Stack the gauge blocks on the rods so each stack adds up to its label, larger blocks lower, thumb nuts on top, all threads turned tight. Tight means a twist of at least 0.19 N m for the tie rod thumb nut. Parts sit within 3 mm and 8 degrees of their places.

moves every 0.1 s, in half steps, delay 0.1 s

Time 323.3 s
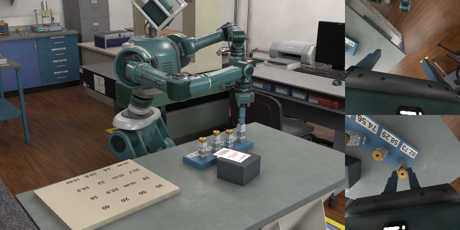C519 R570642639500600500504500600028e506595601 L575622720500600500540500592110e575572795

R500500500500498500500
hold
hold
R500500500500542500500
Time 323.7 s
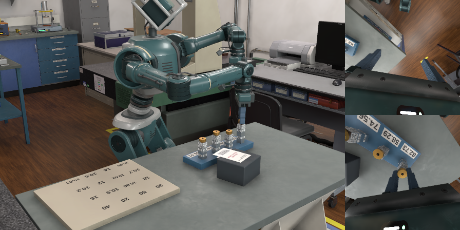C519 R570642639500600500501500600024e506595601 L575622720500600500540500592110e575572795

R500500500500586502500e500496500
R500500500500602502500
R500500500500604500500
R500500500498604500500
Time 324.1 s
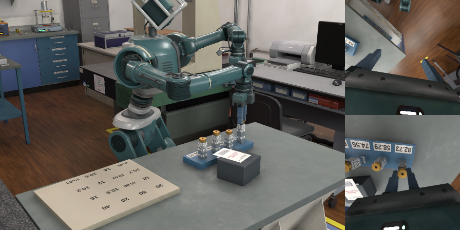C519 R570642639500600500558500581024e506595601 L575622720500600500540500592110e575571795

R500500500498604502500
R500500500500604502500
R500500500500604500500
R500500502500604500500
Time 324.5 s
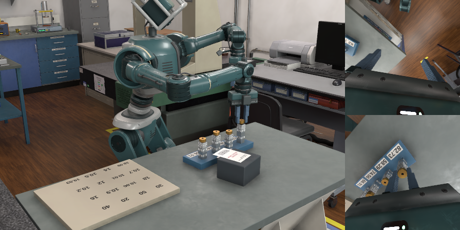C519 R570642639500600500599500516024e506595601 L575622720500600500540500592110e575571795

R500500502500604500500
R500500502498604502500
R500500502500604502500
R500500500500604500500e500494498
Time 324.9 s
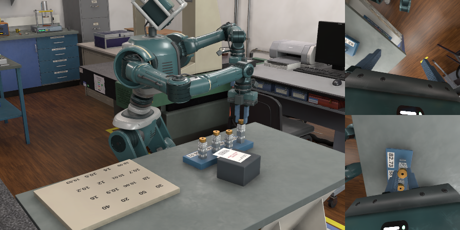C519 R569642639500600500581500442024e506596601 L575622720500600500540500592110e575571795

R500500500500604500500
R500498500500604500500
R500498500500604500500
R502498500500604502500
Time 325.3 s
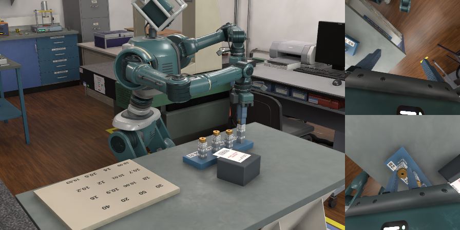C519 R569642639500600500516500401024e506596601 L575622720500600500540500592110e575572795

R502498500500604502500
R502498500498604500500
R502498500498604500500
R502498500498604500500
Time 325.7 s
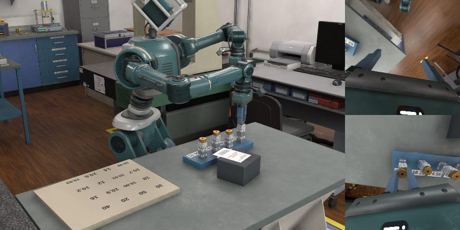C519 R569642640500600500442500419024e506597601 L575622720500600500540500592110e575572795

R502498500500604500500
R500498500500604500500
R500498500498604502500
R500498500500604502500
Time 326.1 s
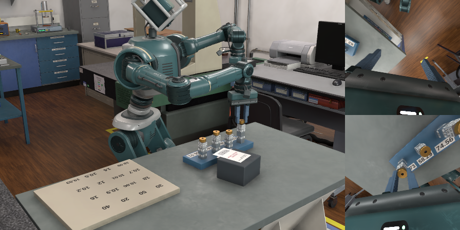C519 R570642640500600500401500484024e506598601 L575622720500600500540500592110e575572795

R500498500500604500500
R500498500500602500500
R500498500500596502509
R500498500500562502500
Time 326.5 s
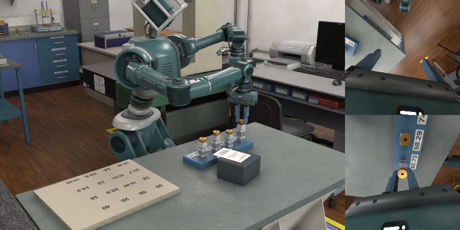C519 R570642640500600500418500558024e506599601 L575622720500600500540500592110e575572795

R500498500500516500510
R500498500500462500508
R500500498500418500500
R500502500500400500500
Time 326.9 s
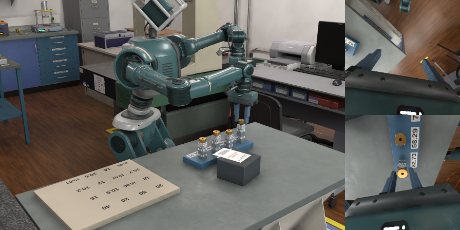C519 R570642640500600500416500555032e506599601 L575622720500600500540500592110e575572795

R500500500500396498500
R500500500500396498500
R500500500500396500500
R500500500500396500500
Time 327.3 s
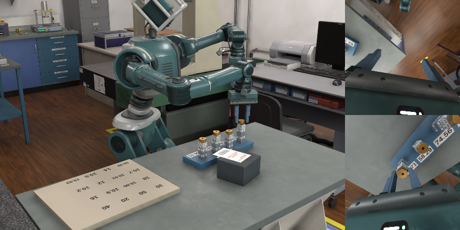C519 R570642639500600500402500480032e506598601 L575622720500600500540500592110e575572795

R500500500500396500500
R498500500500398500500
R500500500502398500500
R500500500502396500500
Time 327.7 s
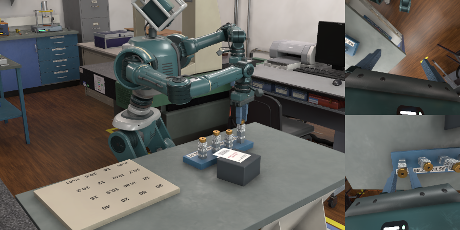C519 R570642640500600500445500417032e506598601 L575622720500600500540500592110e575572795

R500500500500396498500
R500500500500396498500
R500500500500396500500
R500500500500398500500
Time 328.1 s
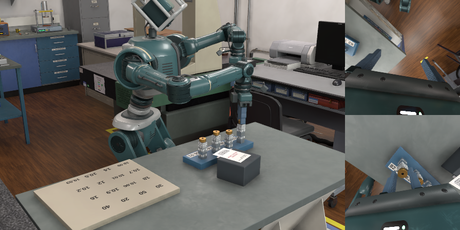C519 R570642640500600500520500402032e506597601 L575622720500600500540500592110e575572795

R500500500502398500500
R500500500502396500500
R500500500500396500500e500492500
R500500500500396498500
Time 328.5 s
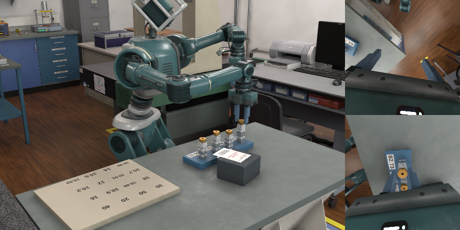C519 R570642639500600500583500444032e506597601 L575622720500600500540500592110e575572795

R500500500502396498500
R500502500500396500500
R500500500500396500500
R500500500500396500500
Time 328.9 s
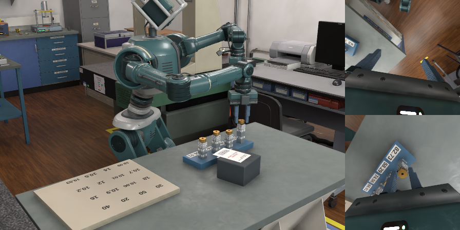C519 R570642640500600500598500520032e506595601 L575622720500600500540500592110e575572795

R500500500500398500500
R500500500500398500500
R500500500502396500500
R500500500502396500500
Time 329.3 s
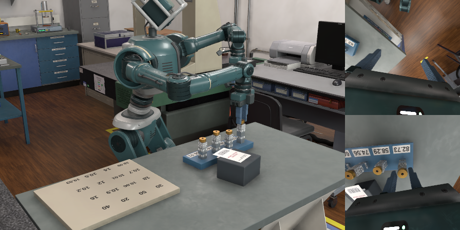C519 R570642639500600500556500583032e506595601 L575622720500600500540500592110e575571795

R500500500500404500496
R500500500500438500500
R500500500500476500489
hold
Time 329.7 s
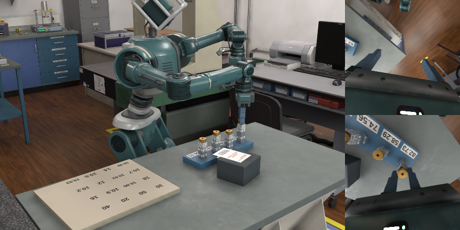C519 R570642640500600500502500600024e506595601 L575622720500600500540500592110e575571795

R500500500500498500500
hold
hold
R500500500500544500500
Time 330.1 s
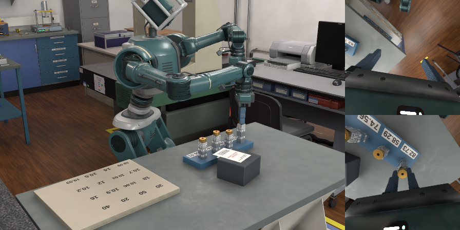C519 R570642639500600500501500600024e506595601 L575622720500600500540500592110e575571795

R500500500498588500500
R500500500498602500500
R500500500498604500500
R500500500500604500500
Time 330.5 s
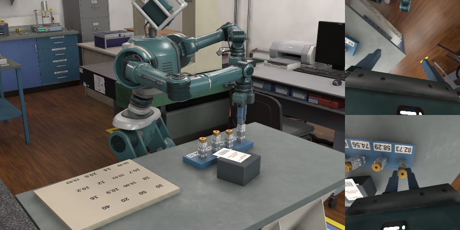C519 R570642640500600500558500581024e506595601 L575622720500600500540500592110e575571795

R500500500500604500500e500498500
R500500500500604502500
R500500500500604502500
R500500500498604502500
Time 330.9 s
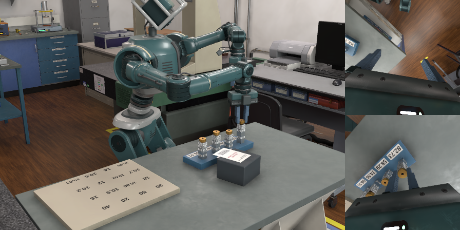C519 R570642640500600500599500516024e506595601 L575622720500600500540500592110e575571795

R500498500498604502500
R500498500500604502500
R500498500500604500500
R500498500500604500500
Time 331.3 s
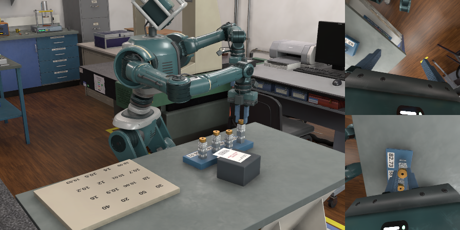C519 R570642640500600500581500442023e506596601 L575622720500600500540500592110e575571795

R500498500500604502500e502498502
R500498500500604502500
R500498500500604500500
R500498500500604500500
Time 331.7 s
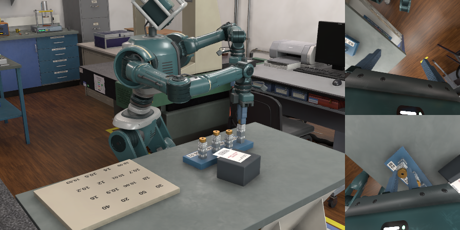C519 R570642640500600500516500401023e506597601 L575622720500600500540500592110e575571795

R500498500500604502500
R500498500500604502500
R500498500498604502500
R500498500498604500500
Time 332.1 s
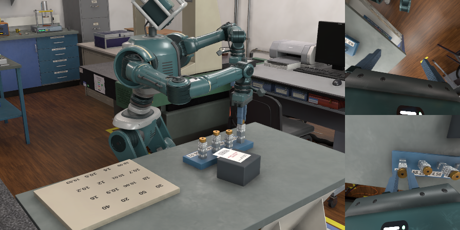C519 R570642640500600501441501419024e506598601 L575622720500600500540500592110e575571795

R500498500498604500500
R500498500500604502500e502494500
R500498500500604502500
R500498500498604502500
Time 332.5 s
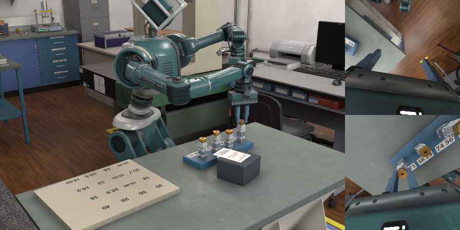C519 R570642640500600500401500484024e506598601 L575623720500600500540500592110e575572795

R500498500498604502500
R500498500500604500500
R500498500500598500509
R500498500500562502500
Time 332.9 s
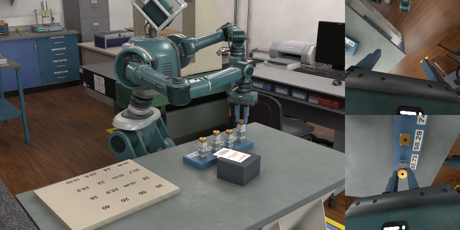C519 R570642640500600500419500558023e506599601 L575622720500600500540500592110e575572795

R500498500500516500510
R500498500500462500508
R500500500500418500500
R500500500500400500500
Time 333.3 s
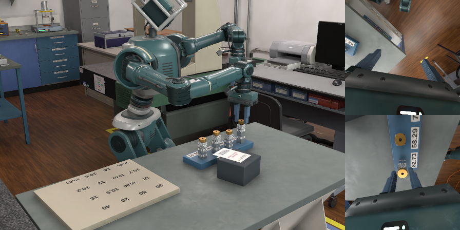C519 R570642640500600500417500556032e506599601 L575622720500600500540500592110e575572795

R500500500500396500500
R500502500500396500500
R500502500502396500500
R500500500502396500500
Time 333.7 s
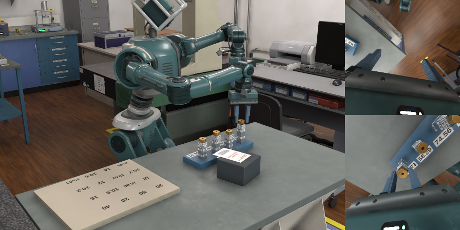C519 R570642640500600500402500481032e506598601 L575622720500600500540500592110e575572795

R500500500500396498500
R500500500500398498500
R500500500500398500500
R500500500500396500500
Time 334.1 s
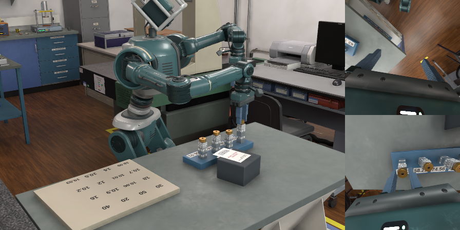C519 R570642639500600500444500417032e506597601 L575622720500600500540500592110e575572795

R500500500502396500500
R500500500502396500500
R500500500500396498500
R500500500500396498500
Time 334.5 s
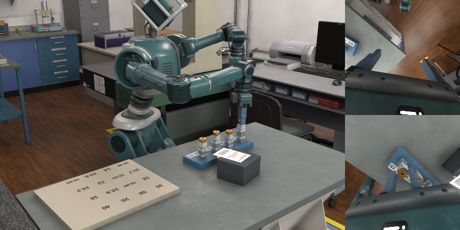C519 R570642640500600500519500402032e506597601 L575622720500600500540500592110e575572795

R500500500500398500500
R500500500500398500500
R500500500502396500500
R500500500502396500500
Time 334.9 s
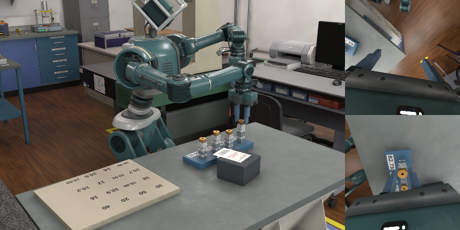C519 R570642640500600500583500444032e506596601 L575622720500600500540500592110e575572795

R500500500500396500500
R500500500500396500500
R500500500500396500500
R500500500502398500500
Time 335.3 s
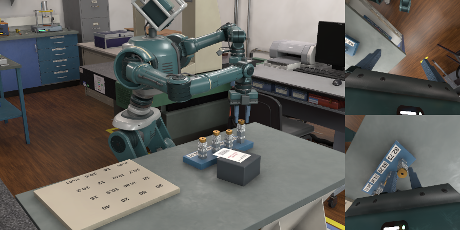C519 R570642639500600500598500519032e506596601 L575622720500600500540500592110e575572795

R498500500502404500496
R500500500500440500500
R500500500500476500490
hold
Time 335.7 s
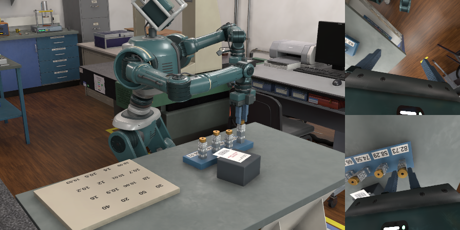C519 R570642640500600500573500568024e506595601 L575622720500600500540500592110e575572795

R500500500500498500500
hold
hold
R500500500500544500490
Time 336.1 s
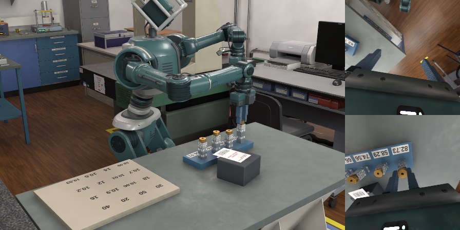C519 R570642639500600500572500570024e506595601 L575622720500600500540500592110e575572795

R500500500500586500500
R500500500498602500500e500494500
R500500500498604500500
R500500500500604500500
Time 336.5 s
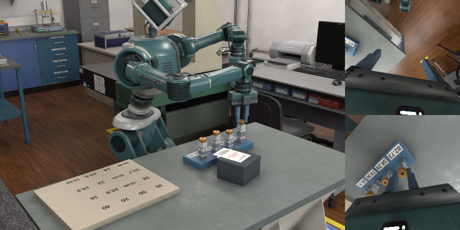C519 R570642639500600500599500516023e506595601 L575622720500600500540500592110e575572795

R500500500500602500500
R500500500500602502500
R500500500500604502500
R500500500500604502500
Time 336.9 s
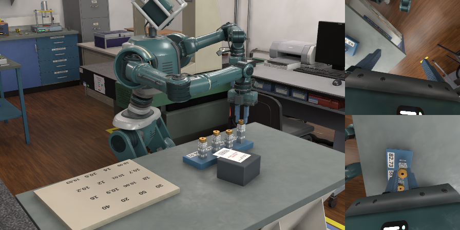C519 R570642639500600500581500442023e506596601 L575622720500600500540500592110e575571795

R500500500500604502500
R500500500500604502500
R500498500500602502500
R500498500500602502500
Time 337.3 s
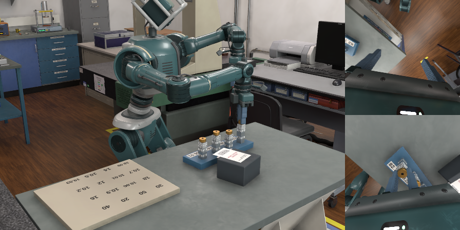C519 R570642640501600500517500401023e506597601 L575622720500600500540500592110e575571795

R500498500500604502500
R500498500500604502500
R500498500500604502500
R500498500498604502500
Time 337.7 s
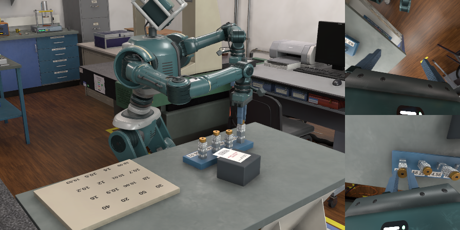C519 R570642640500600500442500418023e506598601 L575622720500600500540500592110e575571795

R500498500498596502500e502498502
R500498500500560500500
R500498500500522500500
hold
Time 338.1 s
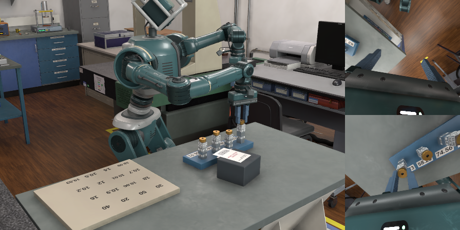C519 R570642640500600500408500461023e506598601 L575622720500600500540500592110e575572795

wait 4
R500496500
hold
hold
R500496500500528500500
R500496500500550500500
R500496500500538500500
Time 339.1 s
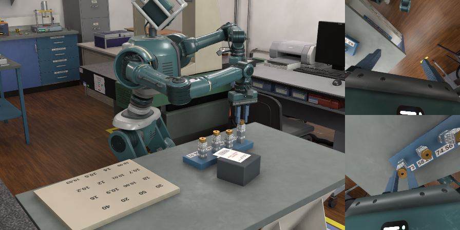C519 R570642640500600500405500468023e506598601 L575622720500600500540500592110e575572795

hold
hold
R500496500500502500513
R500494500
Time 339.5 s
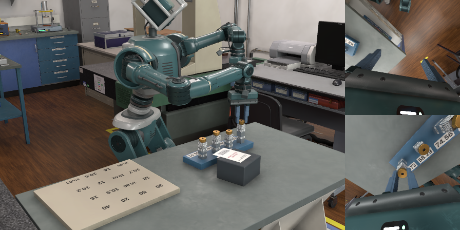C519 R570642640500600500401500483023e506598601 L575622720500600500540500592110e575572795

hold
hold
hold
hold
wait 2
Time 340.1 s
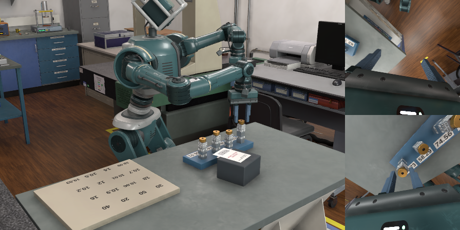C519 R570641640500600500401500484036e506598601 L575622720500600500540500592110e575572795

hold
R500502500
hold
R500502500
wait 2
R500488500
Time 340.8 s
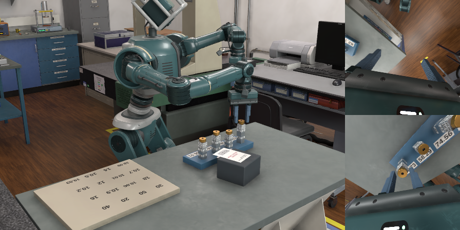C519 R570642640500600500401500484036e506598601 L575622720500600500540500592110e575572795

R500474500
R498452500
R495434505498500500540e504464501
R478428519498500500540e499444496 Le500496498
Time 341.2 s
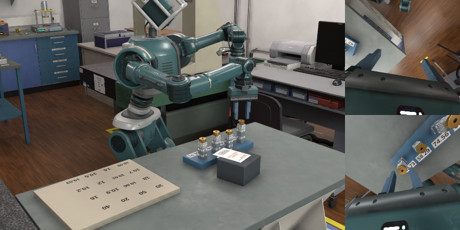C519 R569636640500600501401500484036e506596601 L575622720500600500540500592110e575572795

R456434534500500500538e490434494
R442452544e484444491
R435468549
R442480544
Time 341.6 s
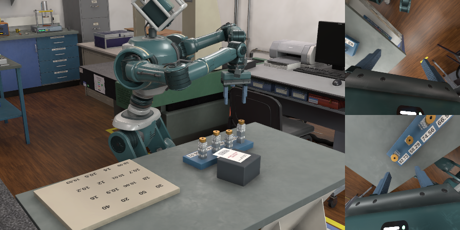C519 R561622646500600500401500484069e505583600 L575622720500600500540500592110e575572795

R453490535
R469494525
R481496517
hold
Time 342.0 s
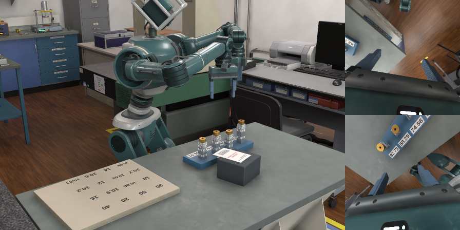C519 R551619654501600500401501485080e503581599 L575622720500600500540500592110e575571795

R498500502
hold
hold
hold
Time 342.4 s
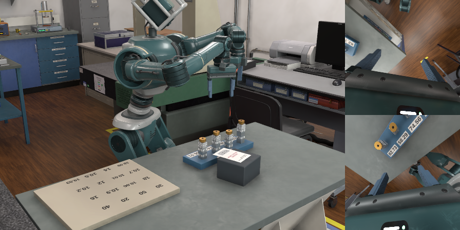C519 R550619656500600500401500485080e503581599 L575622720500600500540500592110e575571795

hold
hold
hold
hold
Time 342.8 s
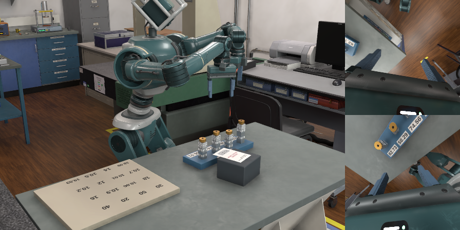C519 R550619656500600500401500484080e503581599 L575622720500600500540500592110e575571795

hold
hold
hold
hold
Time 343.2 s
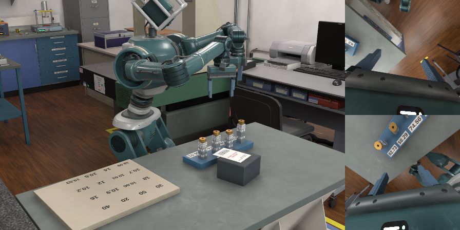C519 R550619656500600500401500484080e503581599 L575622720500600500540500592110e575571795

done
